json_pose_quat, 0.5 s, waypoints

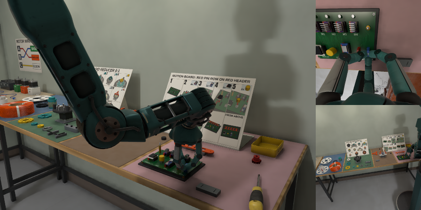R 474 -113 35, 7 5 -100, -57 -81 -9, 1, tips 0 -10 151, 8 4 151, -6 4 149. Base. Camera -184 -436 414, 82 52 -24, 53 -85 -2
{"arm": {"position": [0.474, -0.113, 0.035], "rotation": [0.037, -0.952, 0.303, -0.027], "gripper": 0.001, "thumb": [0.000, -0.010, 0.151], "index": [0.008, 0.004, 0.151], "middle": [-0.006, 0.004, 0.149]}, "base": [0.000, 0.000, 0.000]}

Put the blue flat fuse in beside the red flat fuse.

{"arm": {"position": [0.474, -0.114, 0.034], "rotation": [0.034, -0.953, 0.300, -0.025], "gripper": 0.008, "thumb": [0.000, -0.014, 0.151], "index": [0.010, 0.006, 0.150], "middle": [-0.009, 0.005, 0.149]}}
